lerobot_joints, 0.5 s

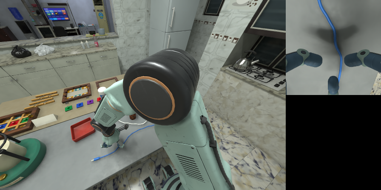R joints -34 19 118 -11 35 -112, 326 232 65, 0 -2 -100, -90 43 -1, 38, tips 0 -27 132, 24 13 133, -23 13 133. Torso joints 225. Base. Camera 50 175 678, 66 -31 -68, -42 -91 0
{"j1.pos": -34.1, "j2.pos": 19.4, "j3.pos": 118.4, "j4.pos": -10.9, "j5.pos": 35.0, "j6.pos": -111.7, "grip.pos": 27, "thumb_x.pos": 0.0, "thumb_y.pos": -27.3, "thumb_z.pos": 132.3, "index_x.pos": 23.5, "index_y.pos": 13.4, "index_z.pos": 132.9, "middle_x.pos": -23.3, "middle_y.pos": 13.3, "middle_z.pos": 132.6, "t1.pos": 225.1, "forward.pos": 0.0, "left.pos": 0.0, "turn_left.pos": 0.0}

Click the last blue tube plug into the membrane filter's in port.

{"j1.pos": -46.6, "j2.pos": 28.5, "j3.pos": 106.6, "j4.pos": -11.9, "j5.pos": 38.9, "j6.pos": -119.5, "grip.pos": 27, "thumb_x.pos": 0.0, "thumb_y.pos": -27.8, "thumb_z.pos": 132.8, "index_x.pos": 23.4, "index_y.pos": 13.3, "index_z.pos": 132.8, "middle_x.pos": -23.5, "middle_y.pos": 13.5, "middle_z.pos": 132.7, "t1.pos": 225.1, "forward.pos": -0.1, "left.pos": 0.0, "turn_left.pos": 0.0}
